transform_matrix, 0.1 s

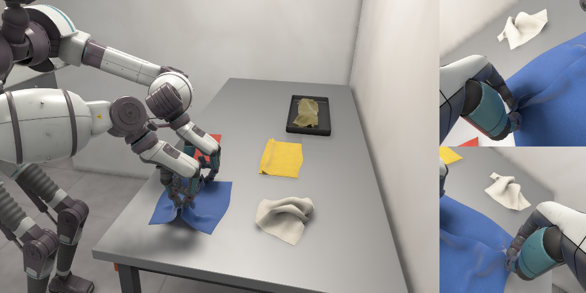R 768 -291 921, -1 1 -100, 100 3 -1, 0, tips 23 48 152, 26 68 154, 9 56 78. L 763 -99 878, -1 -1 -100, -100 -2 1, 0, tips 23 -44 150, 25 -73 151, 9 -53 89. Base. Camera 1038 -982 1435, -22 87 -44, 97 24 0
right matrix: -0.033 0.999 -0.006 0.768 0.999 0.033 0.007 -0.291 0.007 -0.006 -1.000 0.921; gripper: 0.000; thumb: 0.023 0.048 0.152; index: 0.026 0.068 0.154; middle: 0.009 0.056 0.078
left matrix: 0.016 -1.000 -0.012 0.763 -1.000 -0.016 -0.007 -0.099 0.007 0.012 -1.000 0.878; gripper: 0.000; thumb: 0.023 -0.044 0.150; index: 0.025 -0.073 0.151; middle: 0.009 -0.053 0.089
base: 0.000 0.000 0.000

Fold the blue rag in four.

right matrix: -0.033 0.999 -0.006 0.768 0.999 0.033 0.007 -0.291 0.007 -0.006 -1.000 0.922; thumb: 0.024 0.068 0.145; index: 0.029 0.048 0.146; middle: 0.009 0.056 0.079
left matrix: 0.016 -1.000 -0.018 0.765 -1.000 -0.016 -0.006 -0.099 0.006 0.018 -1.000 0.876; thumb: 0.024 -0.053 0.147; index: 0.026 -0.065 0.149; middle: 0.009 -0.053 0.085
